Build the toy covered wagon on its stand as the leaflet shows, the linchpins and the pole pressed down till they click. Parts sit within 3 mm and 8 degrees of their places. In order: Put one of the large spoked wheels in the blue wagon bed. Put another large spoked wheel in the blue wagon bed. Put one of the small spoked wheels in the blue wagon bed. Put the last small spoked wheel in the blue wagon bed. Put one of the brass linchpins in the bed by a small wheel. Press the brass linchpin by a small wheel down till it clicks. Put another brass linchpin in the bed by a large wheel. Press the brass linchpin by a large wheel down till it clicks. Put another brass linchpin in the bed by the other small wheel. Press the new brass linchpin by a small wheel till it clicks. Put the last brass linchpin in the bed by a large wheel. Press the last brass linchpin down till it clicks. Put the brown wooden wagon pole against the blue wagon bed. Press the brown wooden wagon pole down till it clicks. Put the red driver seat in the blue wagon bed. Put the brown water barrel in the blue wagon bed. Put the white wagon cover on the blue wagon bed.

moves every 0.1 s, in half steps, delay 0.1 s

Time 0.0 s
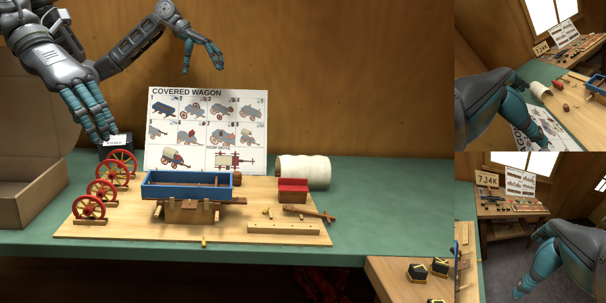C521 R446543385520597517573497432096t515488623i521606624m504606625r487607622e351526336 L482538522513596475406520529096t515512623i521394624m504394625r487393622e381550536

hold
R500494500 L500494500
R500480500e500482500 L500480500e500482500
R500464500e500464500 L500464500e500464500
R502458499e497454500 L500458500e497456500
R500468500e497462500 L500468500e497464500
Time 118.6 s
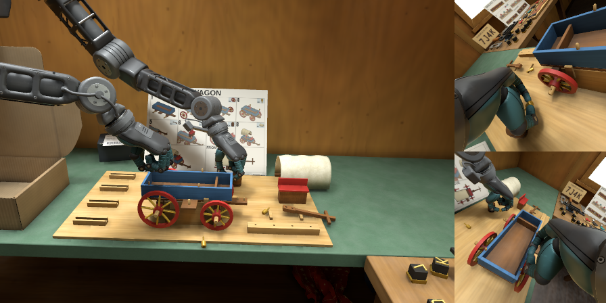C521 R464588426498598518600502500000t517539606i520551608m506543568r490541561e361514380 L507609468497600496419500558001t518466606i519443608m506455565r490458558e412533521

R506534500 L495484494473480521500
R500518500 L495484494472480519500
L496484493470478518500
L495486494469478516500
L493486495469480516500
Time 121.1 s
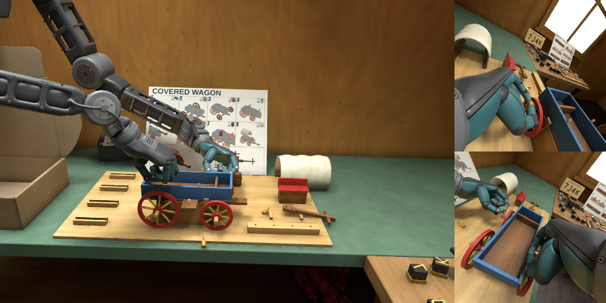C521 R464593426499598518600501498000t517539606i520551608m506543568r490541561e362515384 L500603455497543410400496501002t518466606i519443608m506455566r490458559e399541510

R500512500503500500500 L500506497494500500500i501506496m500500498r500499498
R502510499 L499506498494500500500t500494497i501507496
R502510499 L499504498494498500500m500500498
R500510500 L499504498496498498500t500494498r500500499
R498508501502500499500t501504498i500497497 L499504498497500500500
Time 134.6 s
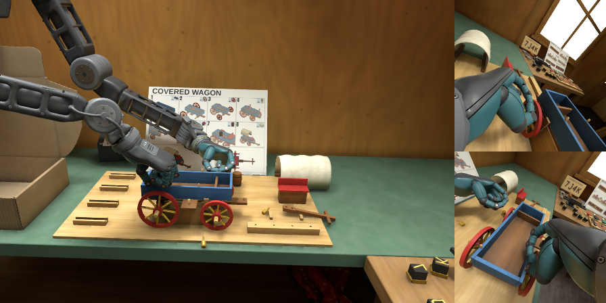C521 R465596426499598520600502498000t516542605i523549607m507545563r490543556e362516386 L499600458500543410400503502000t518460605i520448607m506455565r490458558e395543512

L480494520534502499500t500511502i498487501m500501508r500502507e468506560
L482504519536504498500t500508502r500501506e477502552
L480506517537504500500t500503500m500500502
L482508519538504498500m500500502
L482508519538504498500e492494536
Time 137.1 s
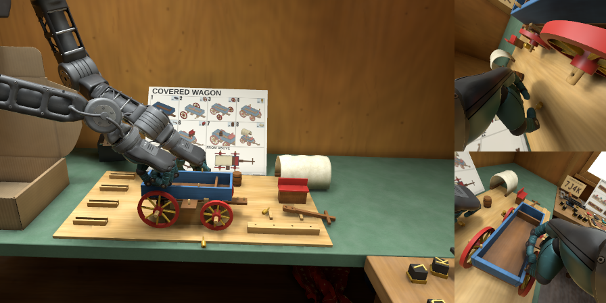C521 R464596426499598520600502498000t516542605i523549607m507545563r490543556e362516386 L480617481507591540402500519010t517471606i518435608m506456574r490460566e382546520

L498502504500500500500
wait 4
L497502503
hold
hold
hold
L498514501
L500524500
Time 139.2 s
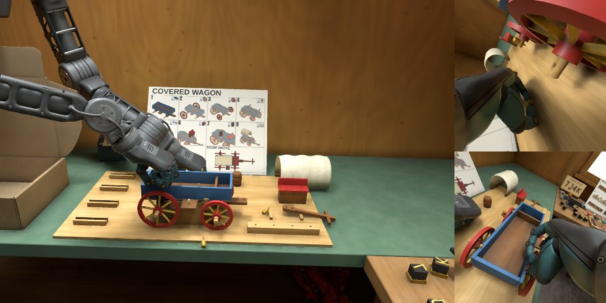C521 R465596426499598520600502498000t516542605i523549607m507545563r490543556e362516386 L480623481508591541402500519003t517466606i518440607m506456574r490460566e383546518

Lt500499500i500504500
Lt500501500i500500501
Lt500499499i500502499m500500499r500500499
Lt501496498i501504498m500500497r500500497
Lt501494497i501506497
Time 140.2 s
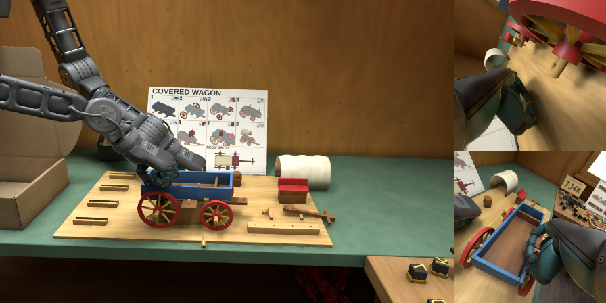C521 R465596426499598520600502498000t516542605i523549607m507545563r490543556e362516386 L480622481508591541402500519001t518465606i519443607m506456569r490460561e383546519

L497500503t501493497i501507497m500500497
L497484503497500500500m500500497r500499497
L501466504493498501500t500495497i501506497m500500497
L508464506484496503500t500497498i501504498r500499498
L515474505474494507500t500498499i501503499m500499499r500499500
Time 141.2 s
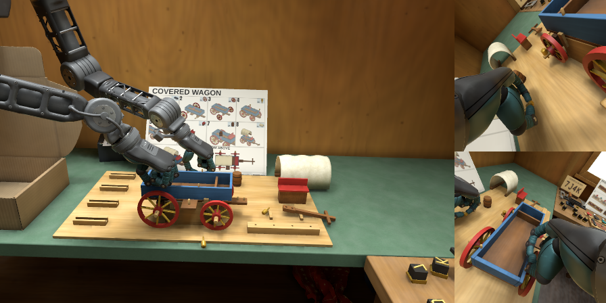C521 R464596426499598520600502498000t516542605i523549607m507545563r490543556e362516386 L485615481499600504400499510002t517466606i519443608m506455565r490458558e383545525

L517492501461492507500
L516492497461492507500
L513490491463492506500
L514486485461492505500
L513486478460492503500
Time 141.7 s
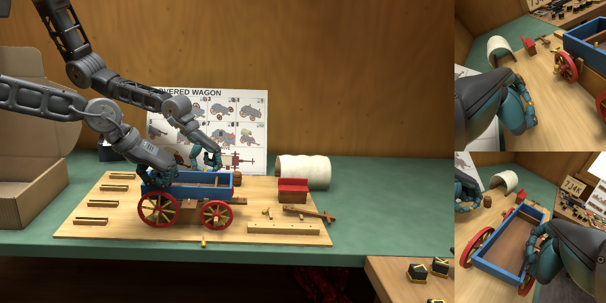C521 R464596426499598520600502498000t516542605i523549607m507545563r490543556e362516386 L489611477494595470400495504002t517466606i518443608m506455565r490458558e386543529

L510482470460492503500
L508478461462494502500
L504476454460496500500
L495476449459498499500
L479476452459500499500
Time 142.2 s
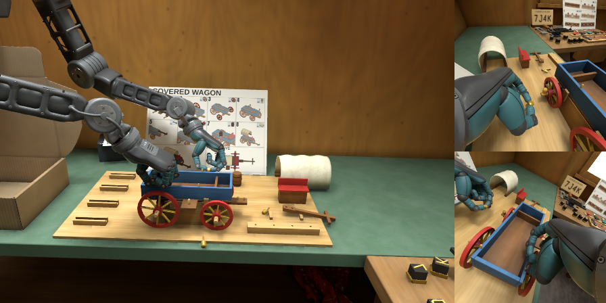C521 R464596426499598520600502498000t516542605i523549607m507545563r490543556e362516386 L491605465495578438400495501002t517466606i518443608m506455565r490458558e387543528

L461480462460502497500
L439486479462506499500t501497499m500501501
L420490493462510499500t501496499i501504498
L405494507462512499500t501495498i501505497m500500499r500500499
L402498509465514499500m500499498r500499498
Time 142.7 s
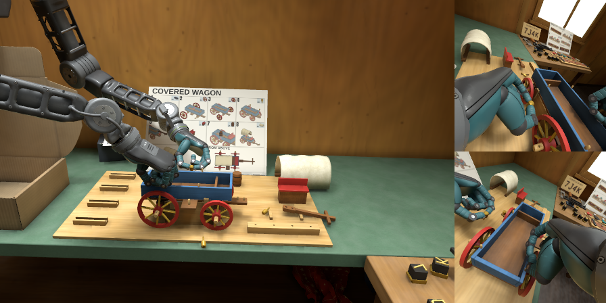C521 R464596426498598520600502498000t516542605i523549607m507545563r490543556e362516386 L475600459492553416400498508001t518466606i519443608m507456566r490458558e375544532

L425504497475510498500t500494497i501506496
L459510483485506498500t500493497i501507496
L484510482t500494497i501506497m500500499r500500499e498504489
L495506494498502501500t500497498i501504498
Lt500498499i500503498m500500501r500500501
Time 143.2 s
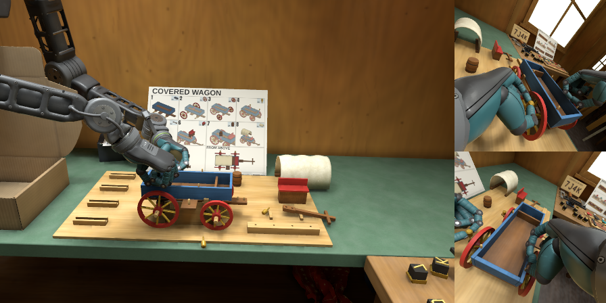C521 R464596426498598520600502498000t516542605i523549607m507545563r490543556e362516386 L465601457488542410401500513001t518466606i518443608m507455563r490457556e368546530

Lr500501502
Lt501496499i501504498m500501502
L498500501499498498500t500494498i501506497
L498502501497496500500m500500499r500499499e496500501
L498504501497494500500t500494497e497498505
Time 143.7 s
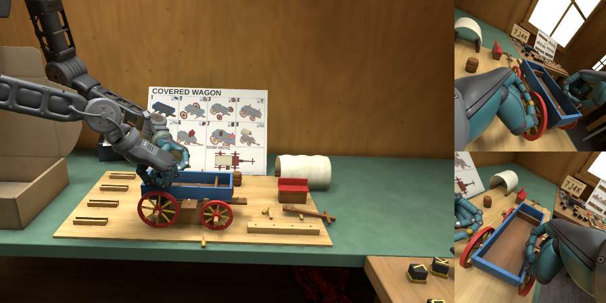C521 R464596426499598520600502498000t516542605i523549607m507545563r490543556e362516386 L465601456489541410401500512001t517465606i518443608m507456565r490458558e368546529

L498504504499492498500m500499498r500499498e495498507
L498504501499492498500i501507496e494498502
L497504500497494500500e494500500
L497502500497494500500e494500500
L498502501499494498500e494500500
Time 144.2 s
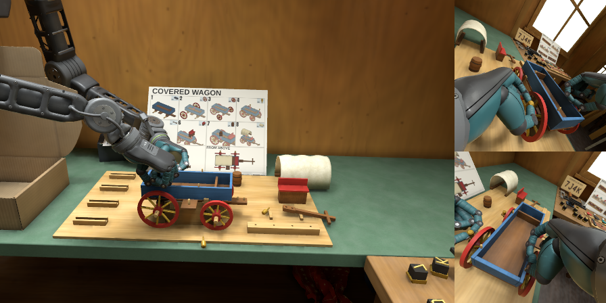C521 R464596426499598520600502498000t516542605i523549607m507545563r490543556e362516386 L465602456495540408400501506001t517465606i518443608m507455563r490457556e367546530

L498502501499492498500e494500500
L500504500497492500500e496502498
L497504500497494500500
L498502501499494498500e496500498
L498502501499496498500
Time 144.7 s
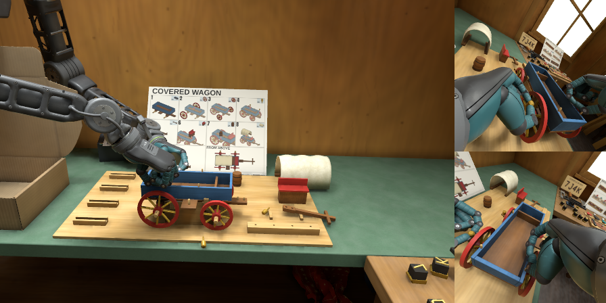C521 R464596426499598520600502498000t516542605i523549607m507545563r490543556e362516386 L465603456501538408400502500001t517465606i518443608m507455563r490457556e365546530

hold
hold
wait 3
L498500501501500502500
hold
hold
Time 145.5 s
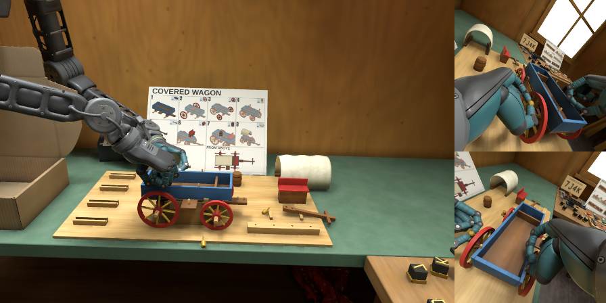C521 R464596426499598520600502498000t516542605i523549607m507545563r490543556e362516386 L465603456501538408400502499001t517465606i518443608m507455563r490457556e366546530

L498502504
L498502504501500502500
hold
hold
L498500501501500502500
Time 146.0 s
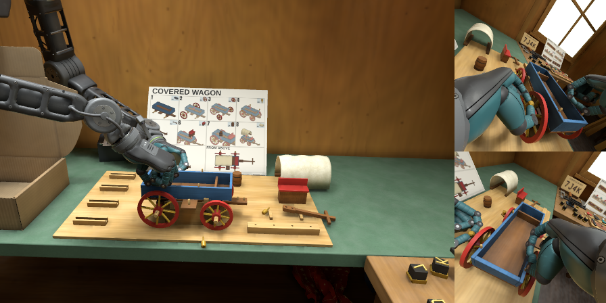C521 R464596426499598520600502498000t516542605i523549607m507545563r490543556e362516386 L465603456501538408400501499001t517465606i518443608m507455563r490457556e366545530

hold
L500502503
L497502503500500503500
hold
L500500503
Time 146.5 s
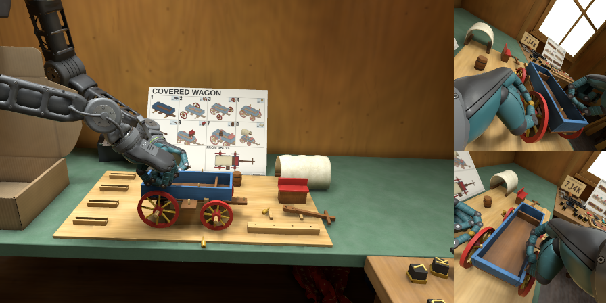C521 R464596426499598520600502498000t516542605i523549607m507545563r490543556e362516386 L465603456501539408400500499001t517465606i518443608m507455563r490457556e366545532

L498502501
L498502501501500502500
L497504503
L500504503
L498508501
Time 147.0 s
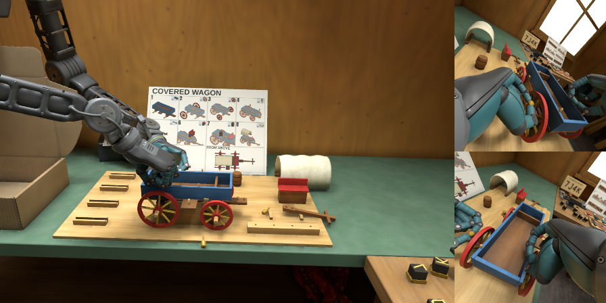C521 R464596426499598520600502498000t516542605i523549607m507545563r490543556e362516386 L465603456500539408400499499001t517465606i518443608m507455563r490457556e367545532

L498510501
L497512503t500493497
R498502501 L497500503t500492497i502508496
Lt500491496i502509495
hold
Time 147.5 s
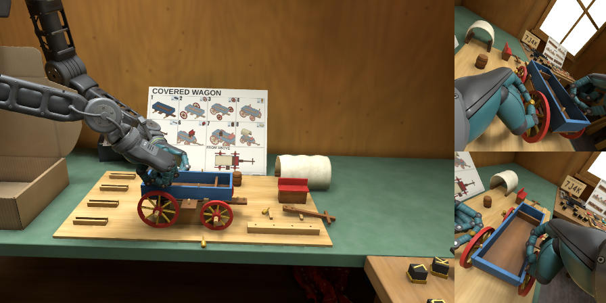C521 R464596426498598520600502498000t516542605i523549607m507545563r490543556e362516386 L465604456500540408400499499001t518465606i519443608m507455563r490457556e367545532

hold
hold
hold
Lt500494497i500507496
hold
Li501507496
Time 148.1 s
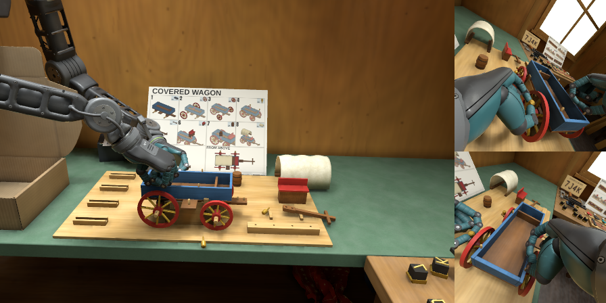C521 R464596426498598520600502498000t516542605i523549607m507545563r490543556e362516386 L465604456500539408400499499001t518465606i518443608m507455563r490457556e367545531

hold
L500500503497500500500
hold
hold
L500502500
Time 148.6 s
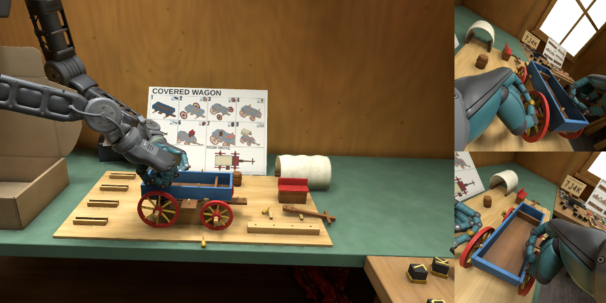C521 R464596426498598520600502498000t516542605i523549607m507545563r490543556e362516386 L465604456500538408400499499001t518465606i519443608m507455563r490457556e367545531

L500502500499500498500
hold
hold
hold
hold
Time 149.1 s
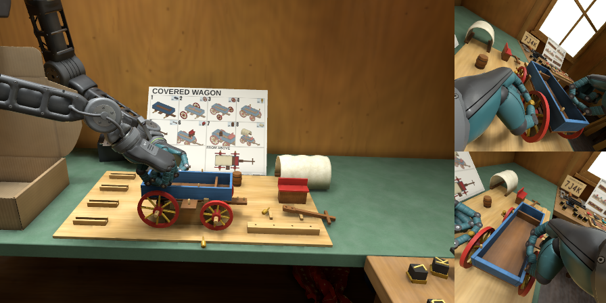C521 R464596426498598520600502498000t516542605i523549607m507545563r490543556e362516386 L465604456501538407400500499001t518465606i519443608m507455563r490457556e366546530

L498500501497500500500
hold
hold
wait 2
L500502500497500500500
L500504500
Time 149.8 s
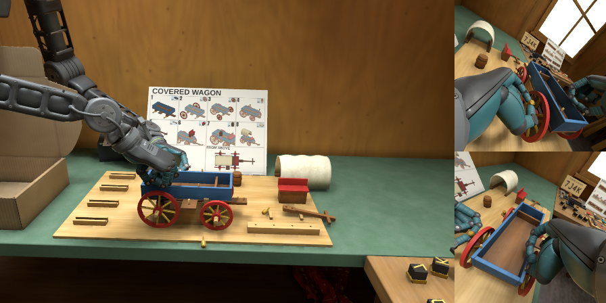C521 R464596426498598520600502498000t516542605i523549607m507545563r490543556e362516386 L465604456501536407400500499001t518465606i519443608m507455563r490457556e366546529

L500504500
L498506501
L498508501
L498512501
R497502503 L498512501t500494498
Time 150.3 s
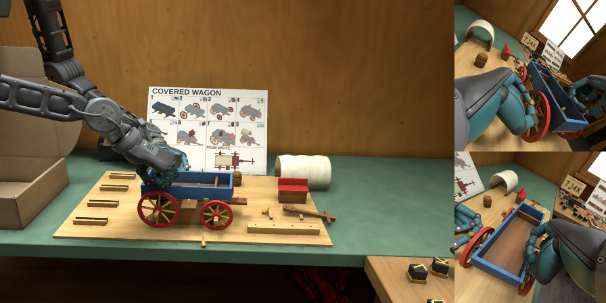C521 R464596426498598520600502498000t516542605i523549607m507545563r490543556e362516386 L466605456501535406400500499001t518465606i519443608m507455563r490457556e367546527

L497510503t500493497i502508495
R498500501 L498500501t500491496i502509494
L498494501t500490496i502510494
hold
hold
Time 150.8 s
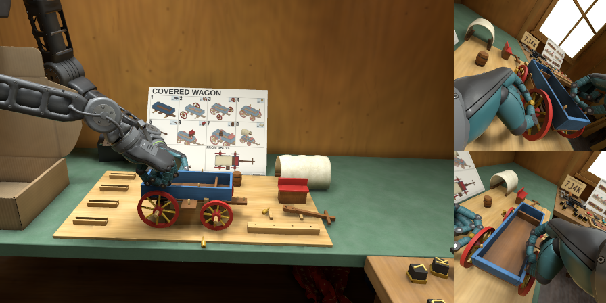C521 R464596426498598519600502498000t516542605i523549607m507545563r490543556e362516386 L465605456501535406400500499001t517465606i519443608m507455563r490457556e366546527

hold
hold
Lt501494497i501507496m500500499
Rt502501499i497499499m500500498r500501498
Rt502500500m500499501r500500501
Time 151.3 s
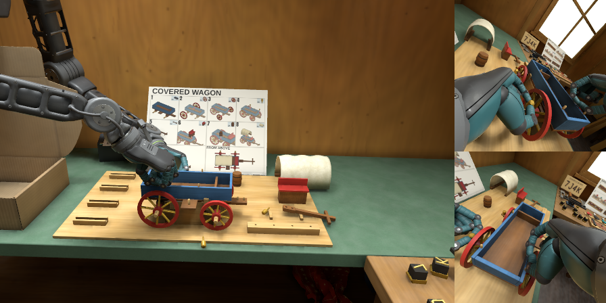C521 R464595426498598519600502498000t516542605i523550607m507545562r490543556e362516386 L465605456501535406400500499001t517465607i519444608m507455562r490457556e366546527

Ri497500500m500499503r500499502 L500500503501500502500
R500502500t503503499i500496498m500499505r500498504
Rm500500502r500499501
Rt503505498i501495497m500500499r500500499
Ri500494497r500501498 L498500501503500500500
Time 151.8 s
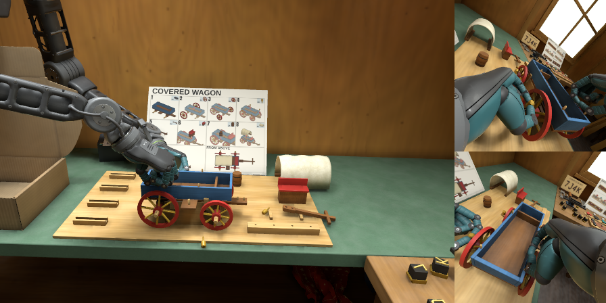C521 R464595426498598519600502498000t516541605i521550608m507544565r490542558e362516386 L465605456501536407400499499001t517465607i518443608m507455562r490457556e367546528

Rt502506497i500494496m500500498
Rt502507497i500493496
Rm500501499 L498500501501500502500
Rr500500499 L500500503
L500500503501500502500
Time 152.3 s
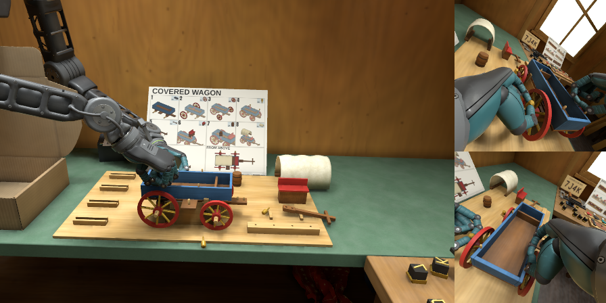C521 R464595426498598519600502498000t516541606i522550607m507545563r490543556e362516386 L465605456500537407400499499001t517465607i518443608m507455562r490457556e367546529

Lt501493497m500500501
L498500501501500502500t501494497
hold
L498502501501500502500
L498506501t501493497
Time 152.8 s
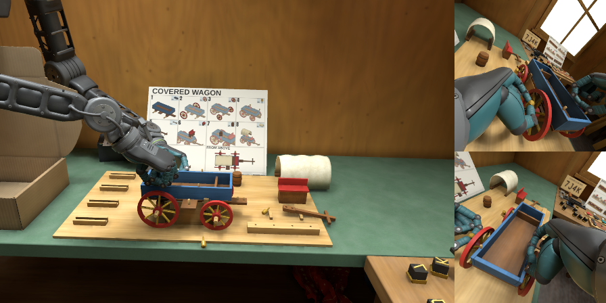C521 R464595426498598519600502498000t516541606i522550607m507545563r490543556e362516386 L465605456500538407400498499001t517465607i518443608m507455563r490457556e367546529

L500508503
Lt501492497i502508495
Lt501491496i502510494
Ri499494496 Lt501489495i502511493
Lt501488494i502512492
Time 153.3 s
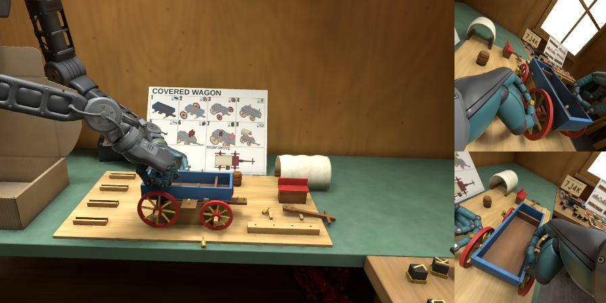C521 R464595426498598519600502498000t516541606i522550607m507545563r490543556e362516386 L466606456500538407400498499001t518465607i518443608m507455563r490457556e367546529

Lt501491496i502509495
Lt500497499i500503499
Lt500502500i499498500
Lt500504500i499496500
Lt500505500i499495500
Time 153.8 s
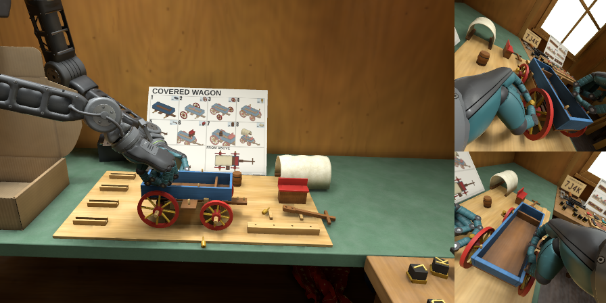C521 R464595426498598519600502498000t516541606i521550607m507545563r490543556e362516386 L465606456500538408400498499004t518467607i519442608m507455563r490457556e367546529

hold
Lt500501500i499497500m500501504r500502504
Lm500501506r500501505
Lm500500506r500501505
L499494498m500500506r500501506
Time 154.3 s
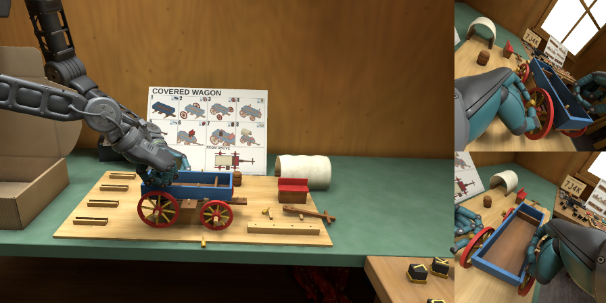C521 R464595426498598519600502498000t516541606i521550607m507545563r490543556e362516386 L465606456500538408400498499008t518469607i518437608m507456568r490458560e367546529

L499486498m500500505
L499478498m500500502r500501504
L500476497m500500502
L500484497
hold
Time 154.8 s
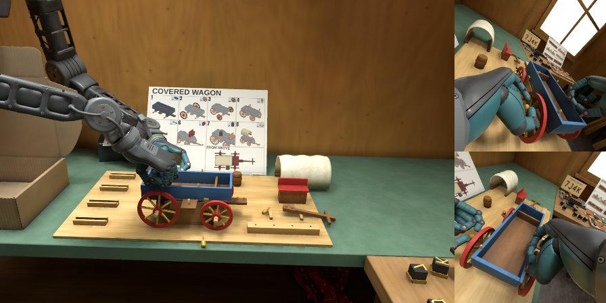C521 R464595426498598520600502498000t516541606i521550607m507545563r490543556e362516386 L465602455500538408400498499008t518469607i518437608m507456573r490460566e367545532

Lm500500501
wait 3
L499500498
hold
hold
L500500500
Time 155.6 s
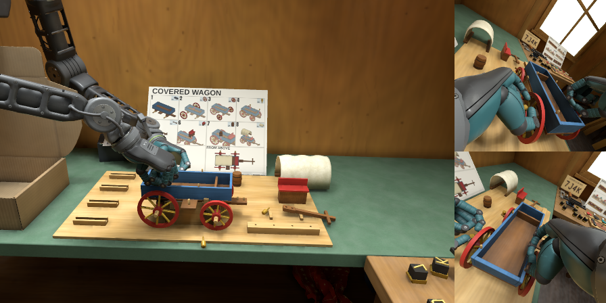C521 R464595426498598519600502498000t516541606i521550607m507545563r490543556e362516386 L465602455500538407400498499008t518469607i518437608m507456574r490460566e367545532

hold
Lt499499500i500502500
Lt500495500i501505500
Li501505500
Li501506500
Lt500498500i501505500
Li500505500
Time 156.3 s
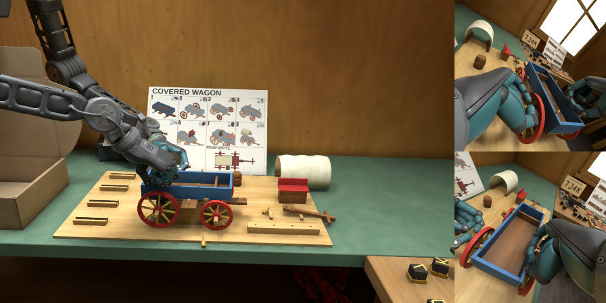C521 R464595426498598519600502498000t516541606i521550607m507545563r490543556e362516386 L465602455500538407400498499000t518464607i519444608m507456574r490460566e367545532

Lt500503499
Lt500500498i500503498
Lt500497500i501503499
R498504501
R500506503500498497500 L498502501t500496501
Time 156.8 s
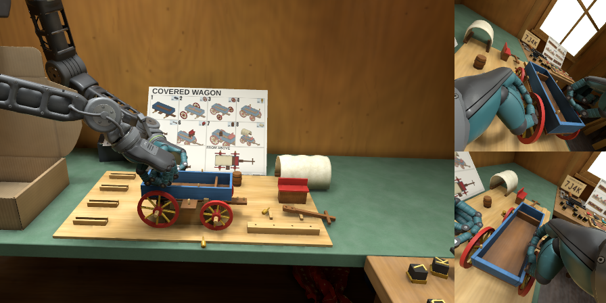C521 R464595426498598519600502498000t516541606i521550607m507545563r490543556e362516386 L465602455500538407400498499000t518463606i520449607m507456574r490460566e367545532

L498504501t500496500
R497506503500500500500 L498508501t500495500
R497508503 L500510500t500499499
L500512500t500498498i500503498m500500498r500500499
L497512500t500498498i500504498m500500497r500500497
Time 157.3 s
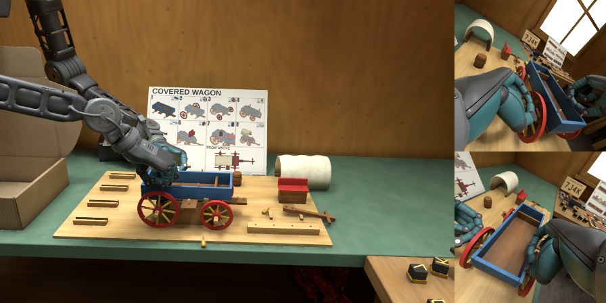C521 R465595426499598520600501498000t516541605i521550607m507545563r490543556e362516386 L466603455500538407400498499000t518461606i520449607m507456574r490460565e367545531

L494514502t500494497i501506497
R497508503 Lt500492496i501507497m500500497r500500497
L491516505m500500497r500500497
L494514505m500500497
L498512504501500502500i500506496m500500497r500500497
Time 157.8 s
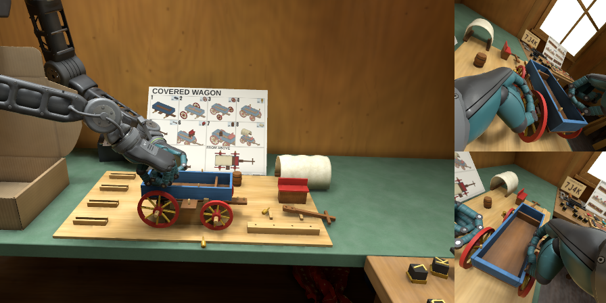C521 R465596426499598520600501498000t516541605i521550607m507545563r490543556e362516386 L465604455500538407400498499000t519461606i521450607m507456569r490459561e367546530

L501510504m500500497r500499497
L498510501m500500497
Lm500500497r500499498
L494512505i501506497m500500497r500499498
R497506503 Lm500499498
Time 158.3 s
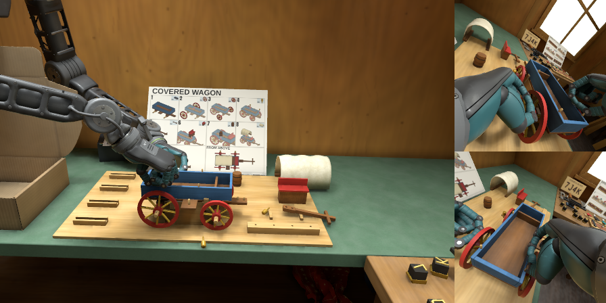C521 R465596426499598520600501498000t516541605i521549607m507545563r490543556e362516386 L466604455500538408400498499000t519461606i520451606m507456564r490458557e367546530

L494512505r500499499
Lr500499499
hold
hold
R497508503
R495508504 L494510502
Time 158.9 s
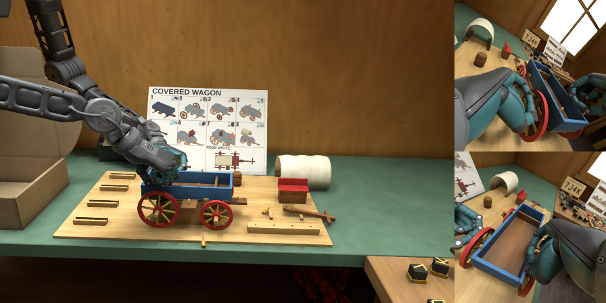C521 R465596426499598520600501498000t516541605i521549607m507545563r490543556e362516386 L465604455500538408400498499000t519461606i521451607m507455563r490457556e367546530

R495510504 Lt499492496
L493512504
R495512504 L493514504
hold
L494508502
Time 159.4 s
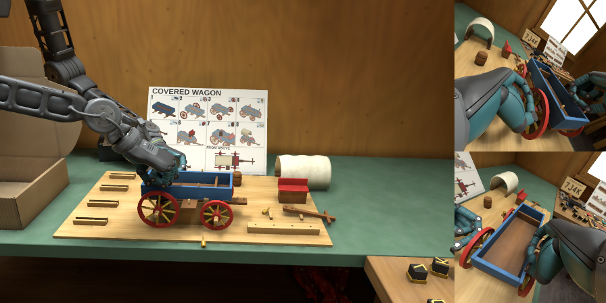C521 R465596426499598520600501498000t516541605i521549607m507545563r490543556e362516386 L465605455500538408400498499000t519461606i521451607m507455563r490457555e366546529

L494508505
hold
hold
L495508504
R494510502
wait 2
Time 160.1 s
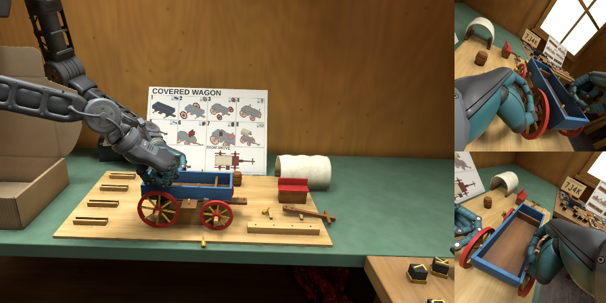C521 R465596426499598520600501498000t516541605i521549607m507545563r490543556e362516386 L465605455500538408400498499000t519461606i521451607m507455563r490457555e366546529

R493490504 L500488506499504498500
R489472499500498500500 L504468507499508496500
R469468482499486498500t503502498i499498497m500499502r500499502 L508458506495516488500t500492496
R444480461496474498500t502494500i498507499m500498507r500499505 L511464498493524483500t501492496
R421494447496466501500t502488501i497514500m500499507r500499507 L512470487493530480500
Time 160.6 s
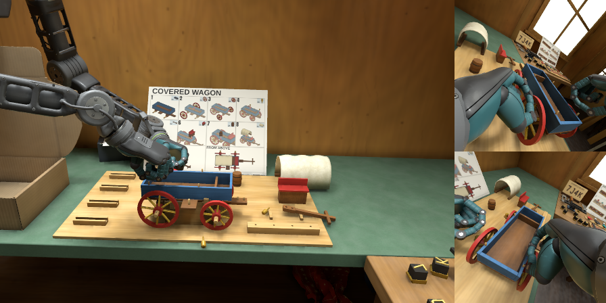C521 R458591423498598518600500508000t517541605i520551607m507544565r490542557e357516374 L466598456493536407401505510000t518460606i521451607m507455563r490457555e369545531

R414498448497462500500t501488502i498514501m500500506r500500507e445486404 L513472478497534479500
R414498448497462500500i498509501m500500506r500499505 L523468459507532481500t501492496
R414498445497462500500r500499504 L528466432517528483500
R414498445497460500500t500499500 L533466410527524485500t501494497i499504497m500499499r500499499e578484501
R414498445496460498500 L535466400533520489500t500498499i498500499m500500499
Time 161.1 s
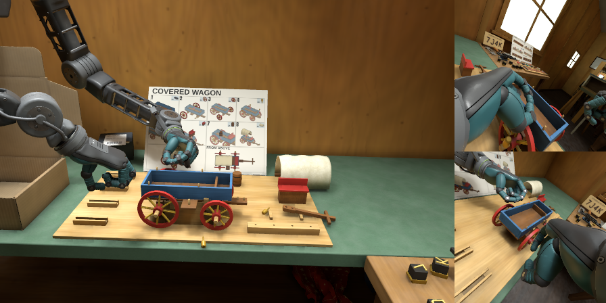C521 R436590409494599513592500540010t517529607i518565608m507543574r490541566e342512352 L471590443475547415409518537000t517460606i521450607m507455563r490457555e386543530

R414498448496460498500 L537468396536516490500t500499499m500501502r500501502
R413498446497462500500 L535470397536514490500m500501504r500502504
R413498446497462500500 L535474403535516491500i501501499m500501504r500502504
R414498445499462498500 L538478413533518489500m500500503r500501503
R413498446497460497500 L539484426533522489500
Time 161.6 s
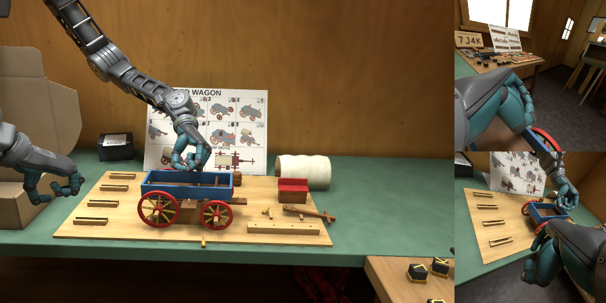C521 R414589395494600508573499569010t518529607i518565608m507543574r490541566e326507339 L480584419469573439417512555000t517460606i520449607m507456566r490458559e409535520

R411498445497460497500 L537490439530524489500
R413498446497462497500 L537494451529526491500m500500501r500500501
R414498448499462498500 L534498460525526492500
R414498448499462498500 L527500471520522493500
R416498446500462497500 L518500479514516495500
